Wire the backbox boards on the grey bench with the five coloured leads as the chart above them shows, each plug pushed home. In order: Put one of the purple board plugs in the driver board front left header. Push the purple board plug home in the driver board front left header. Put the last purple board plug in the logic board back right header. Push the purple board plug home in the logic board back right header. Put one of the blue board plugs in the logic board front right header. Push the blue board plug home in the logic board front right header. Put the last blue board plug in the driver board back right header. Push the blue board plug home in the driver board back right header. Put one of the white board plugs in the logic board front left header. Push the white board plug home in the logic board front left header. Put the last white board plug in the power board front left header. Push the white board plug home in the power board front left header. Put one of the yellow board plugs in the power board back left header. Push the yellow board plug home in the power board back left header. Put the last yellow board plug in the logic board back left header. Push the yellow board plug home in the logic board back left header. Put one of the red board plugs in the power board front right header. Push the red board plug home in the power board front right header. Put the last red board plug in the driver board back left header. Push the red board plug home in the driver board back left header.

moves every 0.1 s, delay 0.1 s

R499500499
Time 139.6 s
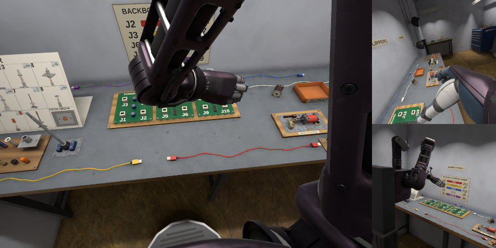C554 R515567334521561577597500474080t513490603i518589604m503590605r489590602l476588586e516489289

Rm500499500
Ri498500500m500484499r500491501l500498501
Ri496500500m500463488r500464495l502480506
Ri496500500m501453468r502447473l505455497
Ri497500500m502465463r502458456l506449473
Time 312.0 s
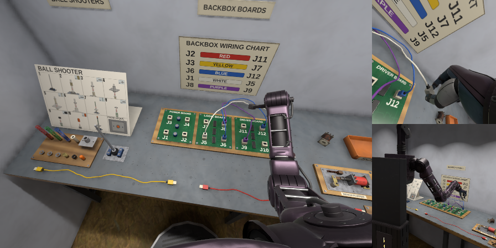C554 R588637367533594497542488590005t513527604i513551605m506538553r491536547l482535543e559616282

B522572469
B521571469
B522573469
B522571469
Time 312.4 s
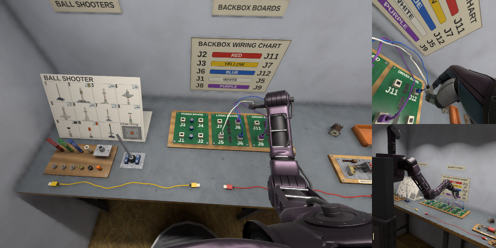C554 R588637367533594497542488590005t514527604i513551605m506538553r491536547l482535543e559616282

B521568471
Rt502522491 B520565472
B519563473
B517559474
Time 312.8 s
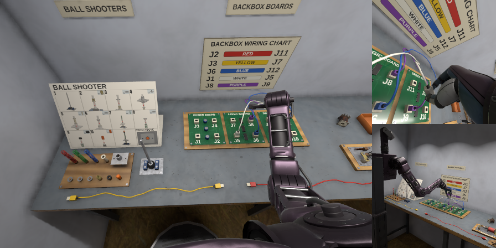C554 R588637367533594497542488590005t513527604i513551605m506538553r491536547l482535543e557616282

B516557475
B515553477
B514547480
B512542482
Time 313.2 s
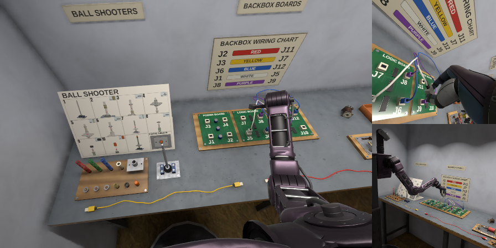C554 R588637367533594497542488590005t513527604i513551605m506538553r491536547l482535543e560616282

B511537484
B509531487
B507525490
B505519492
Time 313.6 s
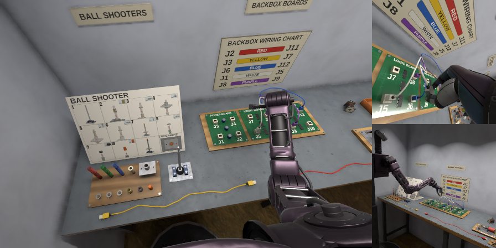C554 R588637367533594497542488590005t513527604i513551605m506538553r491536547l482535543e560616282

B503512494
B502506497
hold
hold
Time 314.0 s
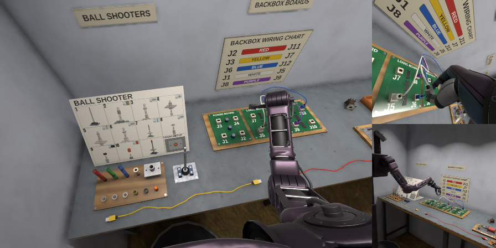C554 R588637367533594497542488590005t513527604i513551605m506538553r491536547l482535543e560616282

hold
hold
hold
R493497499503502502500
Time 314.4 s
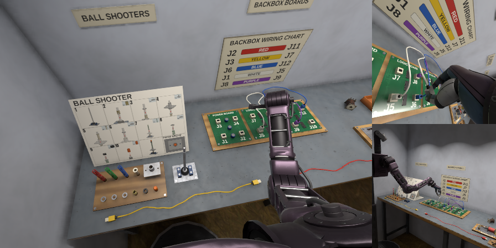C554 R588637367533594497542488590005t513527604i513551605m506538553r491536547l482535543e559616282

R488495498506503504500
R480491497509505507500
R475489496512507509500
R473487496514508510500
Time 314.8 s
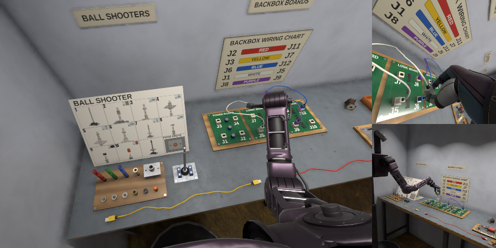C554 R582635367526596505548483586005t513527604i513551605m506538553r491536547l482535543e554619280

R473487496514508511500
R473487496514508511500
R474488496514508511500
R474490496514508510500
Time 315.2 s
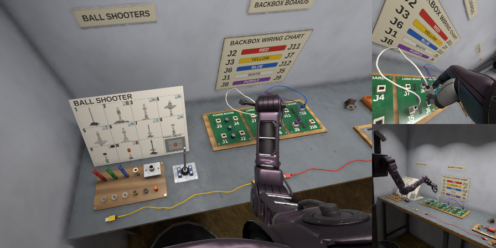C554 R572630366515597520559475577005t513527604i513551605m506538553r491536547l482535543e547622278

R474492496514508510500
R475494495514508510500
R476495494514508511500
R477497493514508511500e475505485
